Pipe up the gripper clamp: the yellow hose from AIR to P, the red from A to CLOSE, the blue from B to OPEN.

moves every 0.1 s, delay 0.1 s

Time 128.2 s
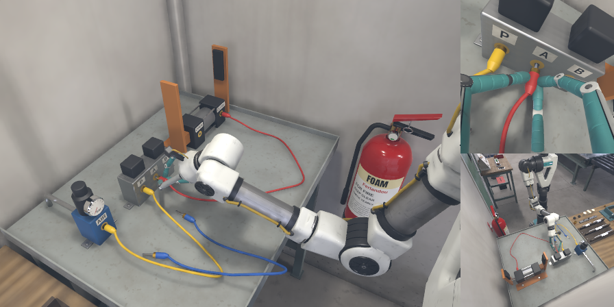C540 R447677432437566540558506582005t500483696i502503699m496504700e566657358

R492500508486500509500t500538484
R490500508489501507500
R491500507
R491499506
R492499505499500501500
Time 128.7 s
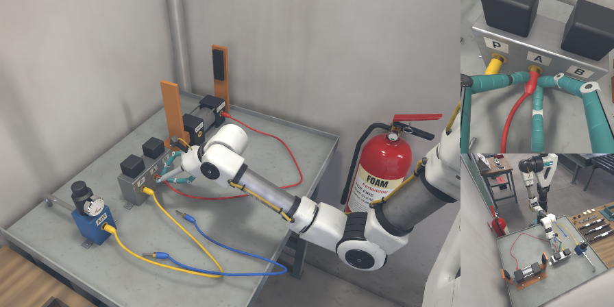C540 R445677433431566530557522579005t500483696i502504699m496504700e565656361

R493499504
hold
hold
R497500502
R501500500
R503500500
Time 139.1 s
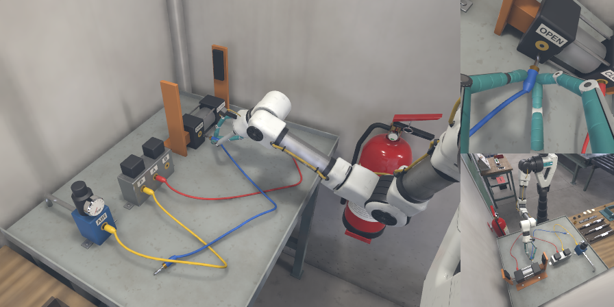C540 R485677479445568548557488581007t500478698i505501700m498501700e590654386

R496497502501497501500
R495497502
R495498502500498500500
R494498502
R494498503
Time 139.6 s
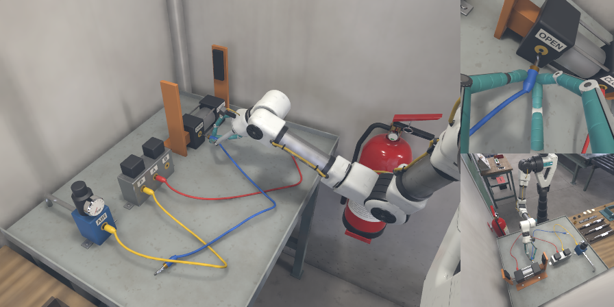C540 R483676480443567547555489583007t500478698i505501700m498501700e590654387

R494498502
R496498501
R498498500
hold
hold
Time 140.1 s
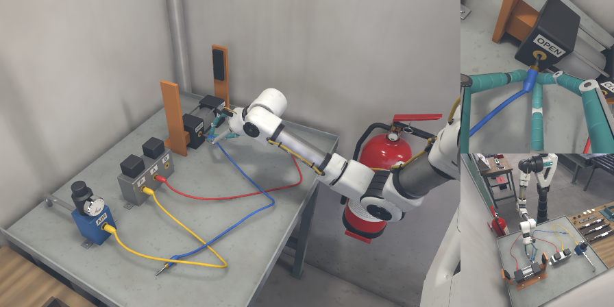C540 R481676481443568547554489583007t500478698i505501700m498501700e588653389

hold
R498498500
R495498502t500527490i461480476m536479477
R493498503t500529489i459478474m538478475
R492498503m539478475
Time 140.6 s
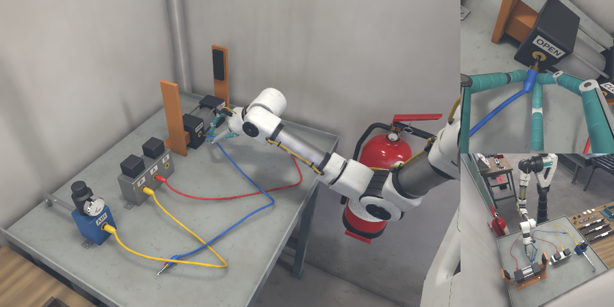C540 R480676482443568547554489583006t500479698i504501700m498501700e586652389

R492498503
R492498503t500533487i455475469m543475470
R492498503500500501500t500536485i450473464m548472465
R494499503498500502500t500540482i446470459m551470460
R495498503496500503500
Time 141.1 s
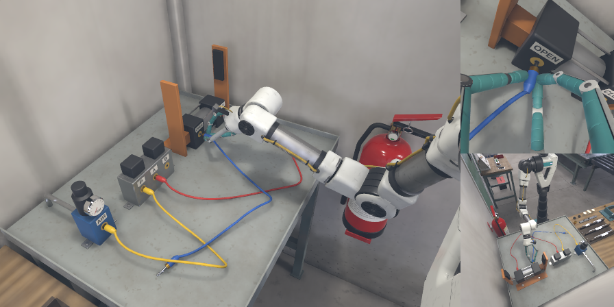C540 R478676483443568546554489583005t500480697i504501700m498502700e584652390

R495499504493500505500
R494499505489500507500
R494499506486500509500
R494499507485500510500e497492515
R494500507484500510500e497491515
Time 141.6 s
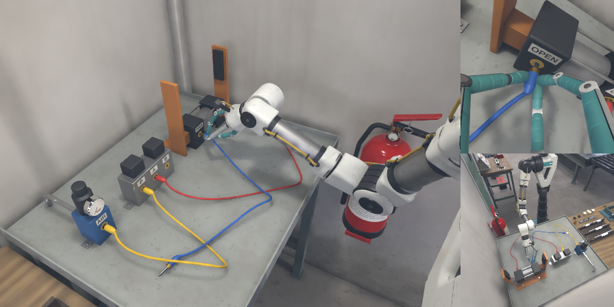C540 R477677483439569539555501584005t500481696i502502700m497502700e583651392

R493500507486500509500m553469459e496492514
R491499507489501508500e493492512
R489499507493501505500
R489499506
R491498504
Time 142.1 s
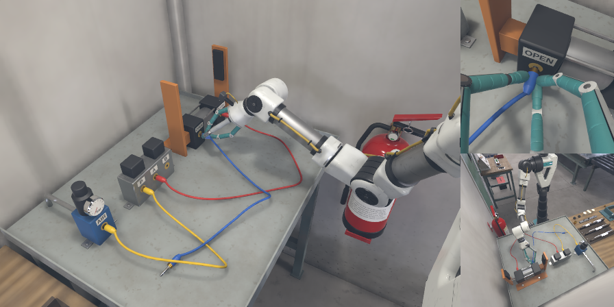C540 R475677484431568526553522582005t500481696i502502700m496502700e582648397

R493498503
hold
hold
R498498501
R502499500
R503499500
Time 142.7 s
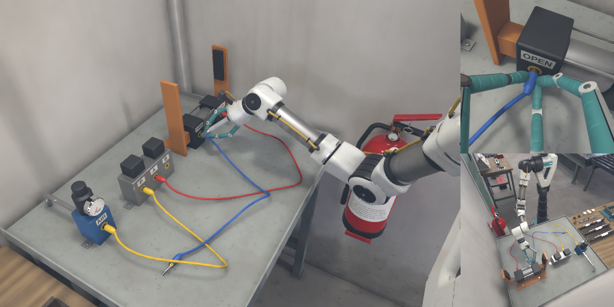C540 R475677485431568526553523581005t500481696i502502700m496502700e582648397

R503499499
hold
hold
hold
Rt500489500i503502499m498501499
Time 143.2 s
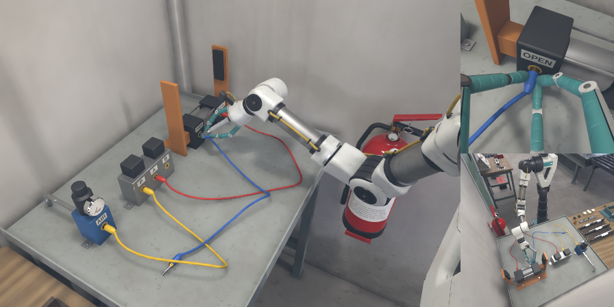C540 R475677484431567526553523581005t500481696i502502700m496502700e583648396

Rt500484500
Rt500484500
Rt500491501m500501500
Rt500502502
Rt500505502
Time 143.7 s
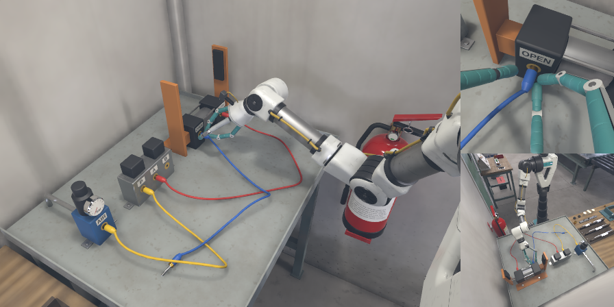C540 R476677485431568526554523581020t500464697i506504699m494503699e583648396

Rt500505502
Rt500502501
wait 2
R506491497
R512483494
R522471488
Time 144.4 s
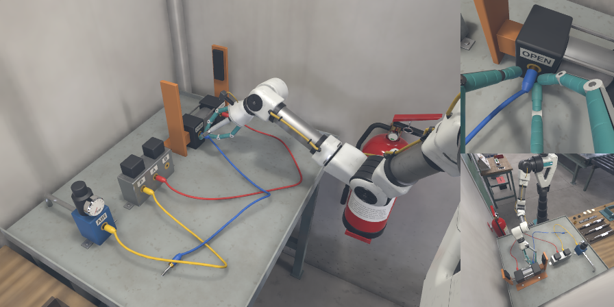C540 R476676485431568526554523581017t500469699i506504699m494503699e584648396

R529465478
R530467463501498500500
R528475449501496500500
R518484438502488498500
R508489433503480497500
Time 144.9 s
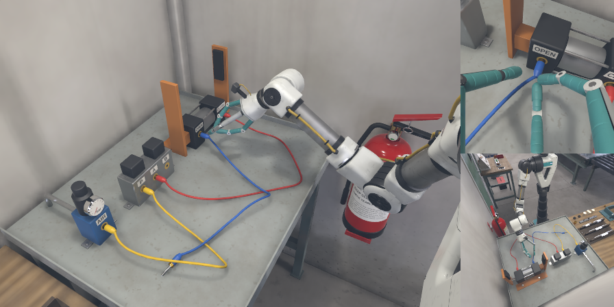C540 R487665473430567525552522583017t500469699i506504699m494503699e595653390

R498492431505472497500
R492493431506467497500
R488494430507464497500
R486494431508463498500
R484495430508463498500
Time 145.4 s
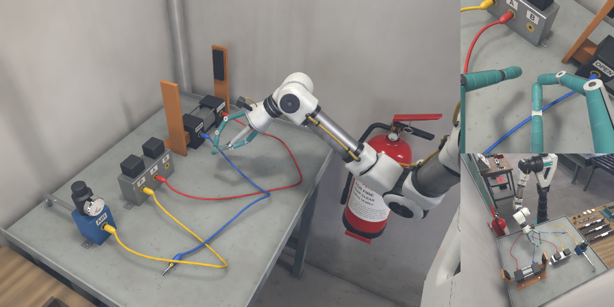C540 R485663444428569503517513598017t500469699i506504699m494503699e603652391

R483495431508463499500
R482495431507463500500
R482495431507463501500
R481496431507463502500
R481498431507463503500
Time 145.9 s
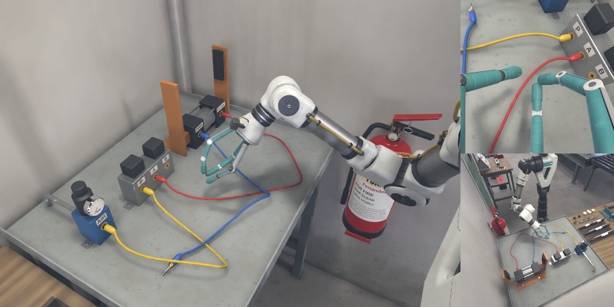C540 R479661415434571476468502595017t500469699i506504699m494503699e601648398

R480501433507463504500
R480505436507464504500
R481512444506467504500
R483519455505472504500
R487522470503480503500
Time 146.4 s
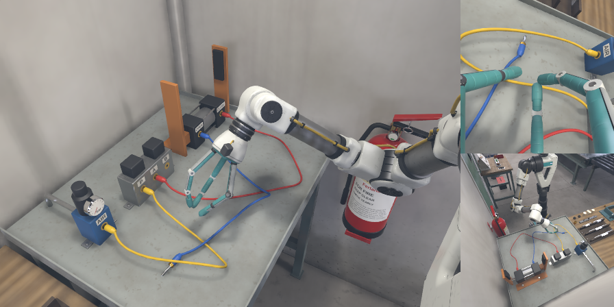C540 R472664389448572454427491568017t500469699i506504699m494503699e591646401

R491519482502488502500
R495513491501494501500
hold
hold
hold
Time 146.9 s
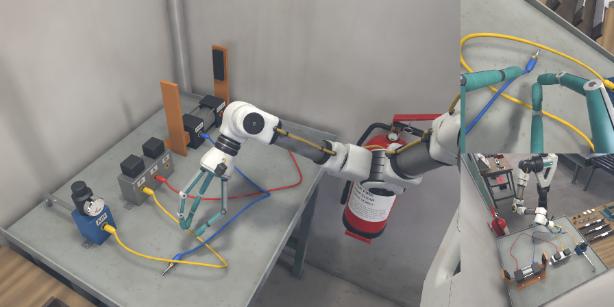C540 R469670383453572448419488557017t500469699i506504699m494503699e588646401

hold
R497503494
R492508489501501499500
R487513483502502498500
R483517480503503498500
R482520478504503498500
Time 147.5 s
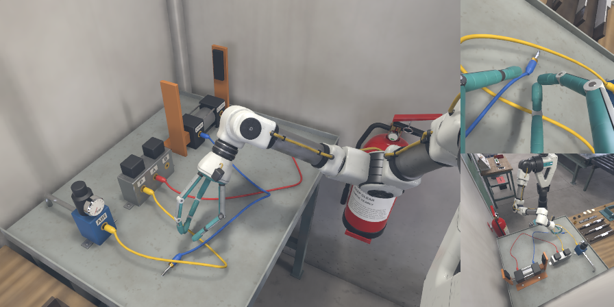C540 R466673380454573449419489557017t500469699i506504699m494503699e585647398

R482522478504503498500
R485523481503503498500
R488523485502502498500
R493520491
R497515495
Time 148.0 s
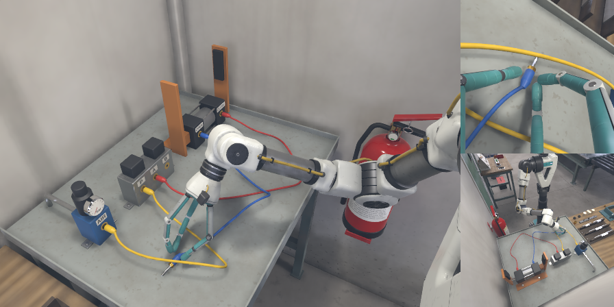C540 R460683373454576453421489560017t500469699i506504699m494503699e581650393

R499509497501501500500
hold
hold
hold
hold
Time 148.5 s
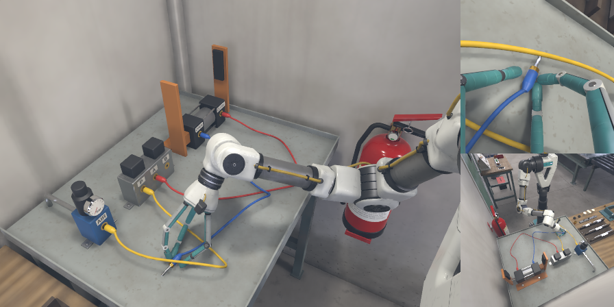C540 R459686372454576454421489560017t500469699i506504699m494503699e581650392

Rt500504500i496498500m504498500
R500499500
R500500500t500504500
Rt500504500
Rt500504500
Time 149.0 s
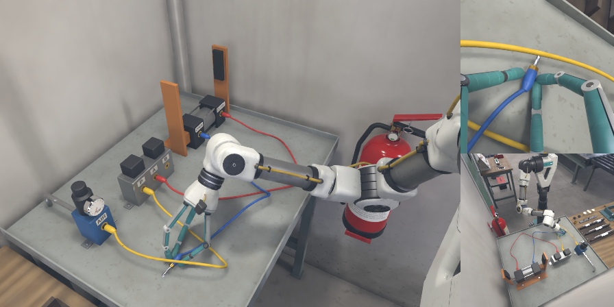C540 R459686373454576454421489560012t500474699i505502700m495502700e581650392

Rt500504500
Rt500504499i491495496m510495496
Rt500515495i477487488m523487488
Rt500526490i465480479m535480479
Rt500528489i462480477m538480476
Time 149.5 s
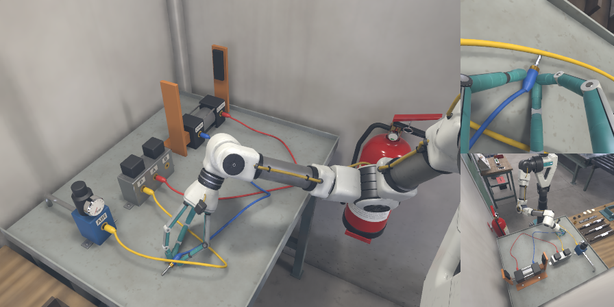C540 R459686373454576454421489560007t500478698i504501699m496501700e581650392

Rm538479477
hold
hold
R502495501
R505491504
R510485511e506498507
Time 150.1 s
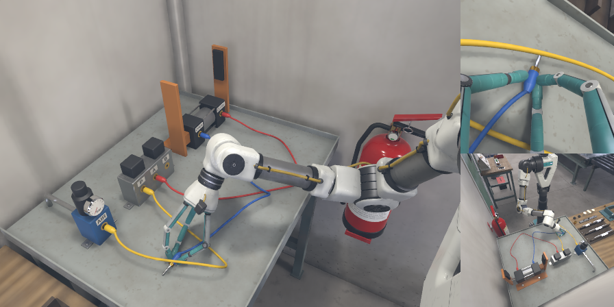C540 R460686373454576454421489561006t500480697i503502699m497502700e582650393

R516481518
R520473523500501500500
R522465526500504500500
R520458525499511501500
R518456526498520502500
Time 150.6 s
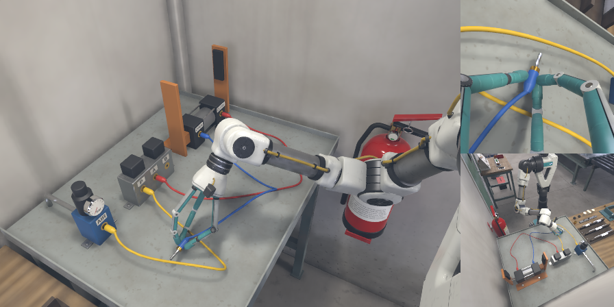C540 R466677381453576456423489562006t500480697i503502699m497502700e587648398

R518464531497528503500
R519474540497533504500
R520485546497535505500
R520492550497536505500e533514470
R519496551498537506500
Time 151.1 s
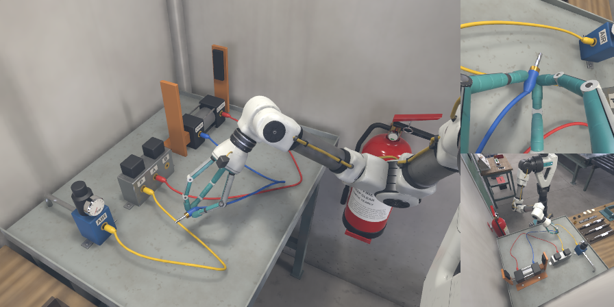C540 R472665398435572475453489588006t500480697i503502699m497502700e600652392

R518499551499537506500
R514503551500537506500
R510507551500537505500
R500513549501537505500
R489518545501537505500
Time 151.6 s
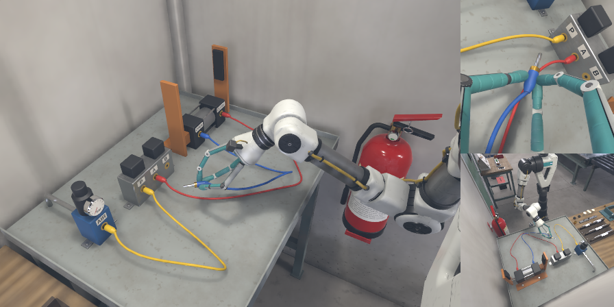C540 R477665421426566509502489599006t500480697i503502699m497502700e603658376

R477523536502537505500
R468526526503535505500
R465523517503529504500
R465518512503521502500
R472511509502513501500
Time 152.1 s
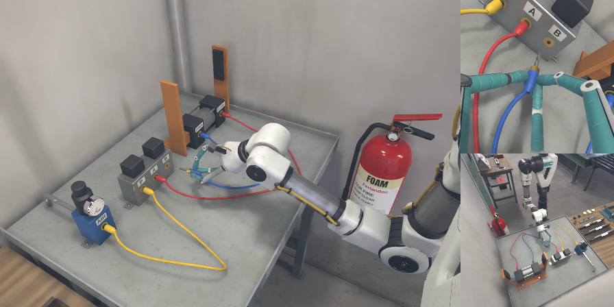C540 R468674437434561543547490588006t500480697i503502699m497502700e584661355

R480506507
R488501504
hold
R498498499
R500499499501500500500
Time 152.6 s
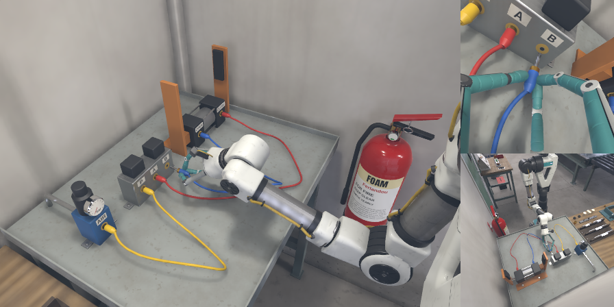C540 R462677440437561549554489583006t500480697i503502699m497502700e577660354

R500499498
hold
hold
R498498499499501499500
R496498501498502497500
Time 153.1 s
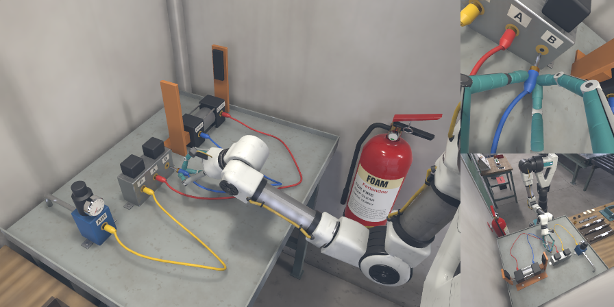C540 R461677440437560549554488583006t500480697i503502699m497502700e577660353

R494497501498503496500
R494498501498504496500
R494497502498503497500e487497507
R494498502
R494498503
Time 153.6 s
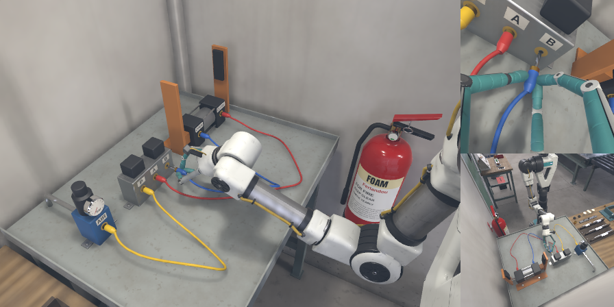C540 R460677441442564550557488582006t500480697i503502699m497502700e571659355

R494498502
hold
hold
hold
R500499499
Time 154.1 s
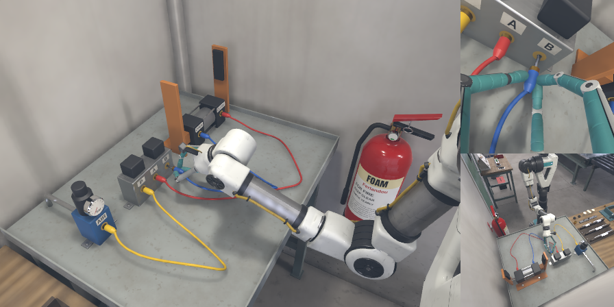C540 R458677442442565549557488582006t500480697i503502699m497502700e570658356

hold
hold
hold
R497498500t500530488i458476472m543475471
R495498502t500537484i450472463m550471462
R493498503t500538483i449471462m551470461
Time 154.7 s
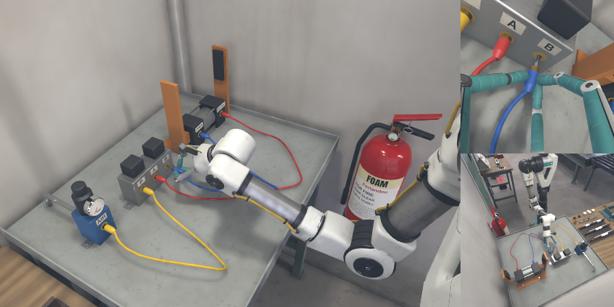C540 R457677442442565549557488582005t500480697i503502699m497502700e569658356

R492498503t500538483i449471461
R492498503m552470460
R492498503t500537484
R492499504500500501500
R494498503498500502500
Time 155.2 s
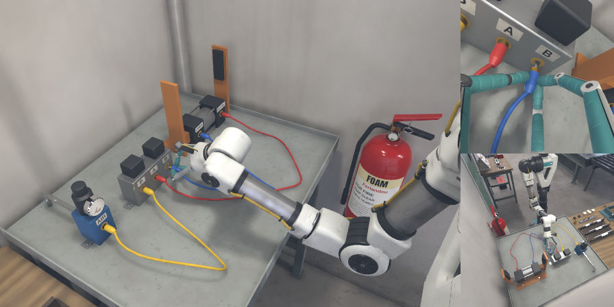C540 R455677444442565549557488582005t500482696i503503699m497503700e567657358

R494499504496500503500
R494499505493500505500
R494499505489500507500
R493499506486500509500
R493500507485500510500
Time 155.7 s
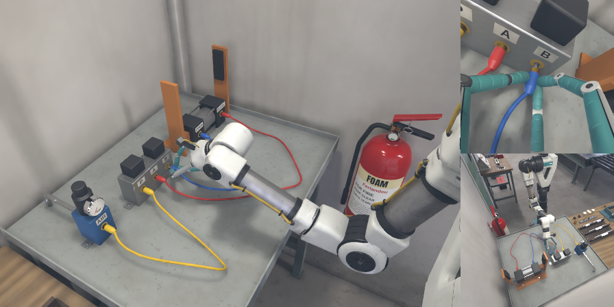C540 R454677444438567542557501582005t500482696i502503699m496503700e566657359

R492500507485500510500
R491500508487500509500
R490500508489501507500
R491500506
R491499505
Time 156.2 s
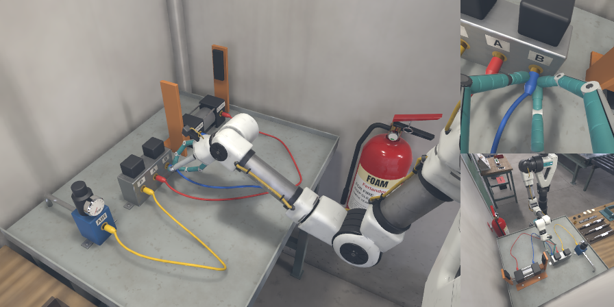C540 R452677445431566530556521580005t500482696i502503699m496503700e564656363

hold
hold
R493499504500500501500i451469462
hold
hold
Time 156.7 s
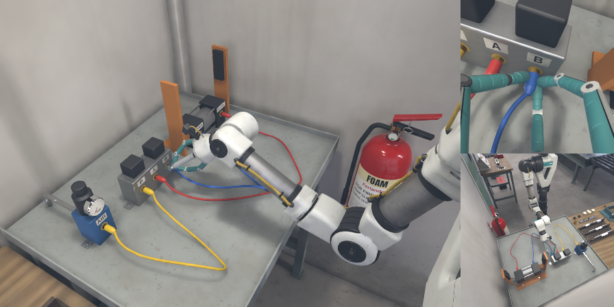C540 R452677445431566529555522580005t500482696i501503698m496503700e564656363

hold
R497500501e503500503
R501500500
R503500499
R503500499
hold
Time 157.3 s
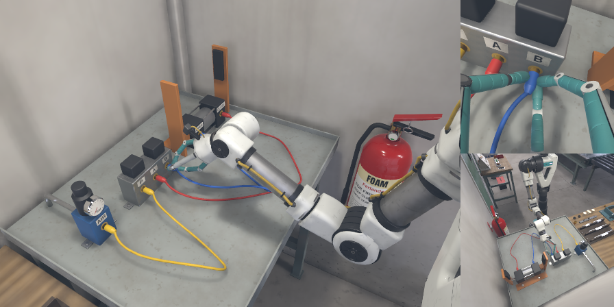C540 R452677445431566529555523580005t500482696i502503699m496503700e565656363

hold
hold
Rt500489500i503501501m498501500
Rt500484500
Rt500484500
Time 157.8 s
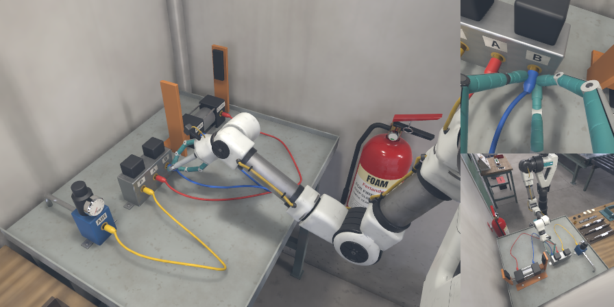C540 R453678446431566530556523580013t500473696i505502699m494502700e566656363

Rt500491501
Rt500501502
Rt500505503
hold
hold
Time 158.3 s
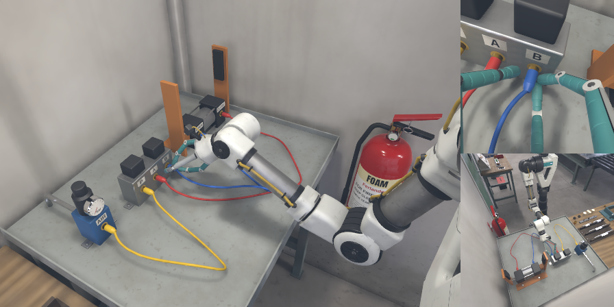C540 R453678446431566530556523580017t500469699i506503700m494503700e566656363

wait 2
R505493497t500506501i516509500m485509500
R510486495t500501501i521512500m480512500
R518475491t500494500i522513500m478513500
R525465487t500486500i517510500m483510500
R531457483503499498500
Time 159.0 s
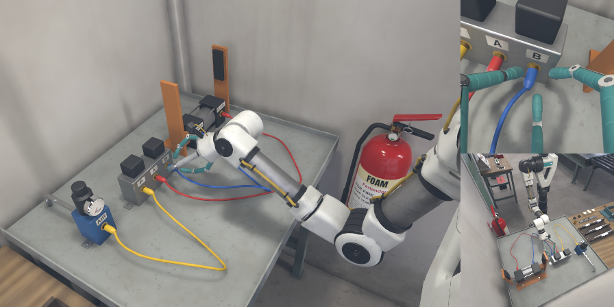C540 R456673444431566530556523580052t500467700i528516700m472516700e568657362

R534454481506498496500
R534452479512497494500e516504501
R533454478516496492500
R530458479518495491500
R527462481518494491500
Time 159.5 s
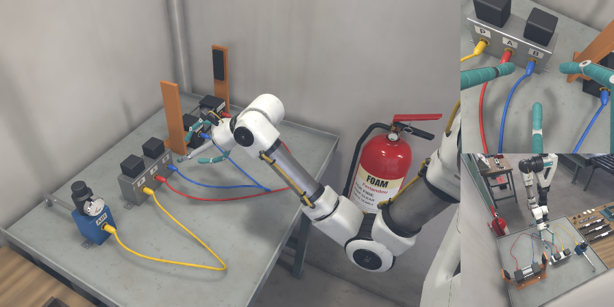C540 R468657438433566535554511583069t500459700i535520700m465520700e573659360

R521471485515495493500
R515479489512496495500
R509488493507498497500
hold
hold
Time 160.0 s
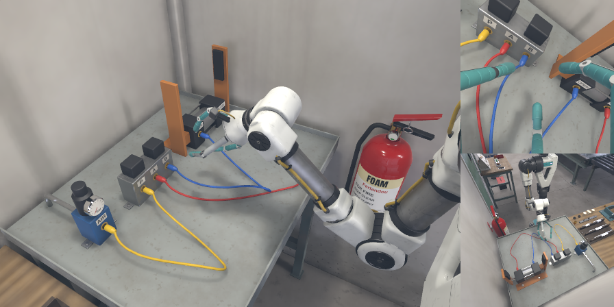C540 R477646433437564544549489587069t500459700i535520700m465520700e578660362

hold
hold
hold
hold
hold
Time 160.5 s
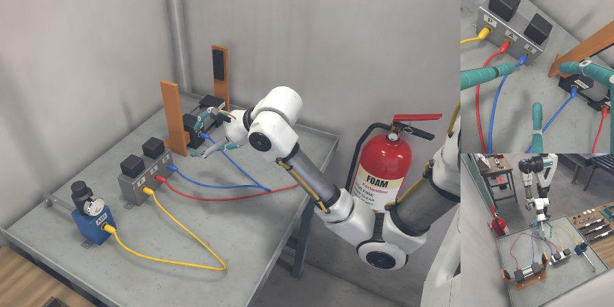C540 R477646433437564544549489586069t500459700i535520700m465520700e578660362

hold
hold
hold
hold
hold
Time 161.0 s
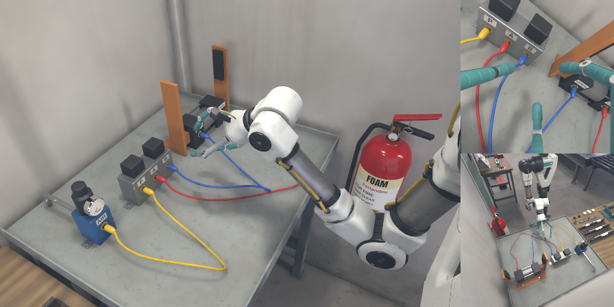C540 R477646433437564544549489586069t500459700i535520700m465520700e578660362

done
